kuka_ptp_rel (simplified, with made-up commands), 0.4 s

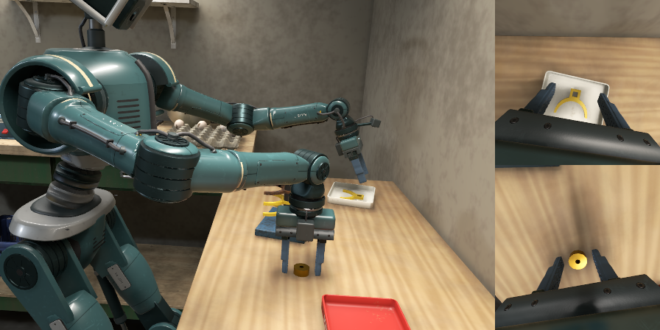R joints 79 29 -90 81 -99 82 -42, 524 -140 13, 0 1 -100, 100 7 0, 54. L joints 63 35 -41 58 -128 78 1, 673 354 79, 42 -6 -90, -13 -99 0, 80. Torso joints 390. Base. Camera 539 -948 441, -16 95 -27, 98 17 4

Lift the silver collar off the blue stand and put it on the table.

R: PTP_REL {A1 2.32, A2 1.31, A3 2.06, A4 1.84, A5 2.53, A6 2.38, A7 1.97}
L: PTP_REL {A1 -0.02, A2 0.02, A3 0.00, A4 0.07, A5 0.00, A6 0.01, A7 0.03}
